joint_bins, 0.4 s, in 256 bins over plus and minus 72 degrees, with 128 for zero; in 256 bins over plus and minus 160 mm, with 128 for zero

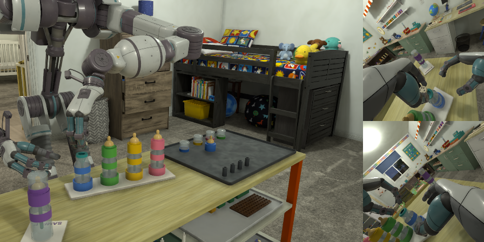R joints 28 75 -68 121 110 50 30, 505 -297 97, 64 73 -25, 75 -66 -1, 72, tips 22 12 153, 29 105 154, 6 104 154. L joints 97 17 -99 109 45 -58 55, 569 -224 168, -1 0 -100, -65 76 0, 21, tips 21 -37 153, 29 -78 154, 5 -79 154. Torso joints 501. Base. Camera 1442 -705 509, -66 70 -27, 72 69 4

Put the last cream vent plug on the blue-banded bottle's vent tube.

128 128 128 128 128 128 128 155 128 128 128 128 128 128 128 128 128 126 128 127 127 126 129 128 11 128 128 128 128 128 128 128 128 128 128 128 128 128
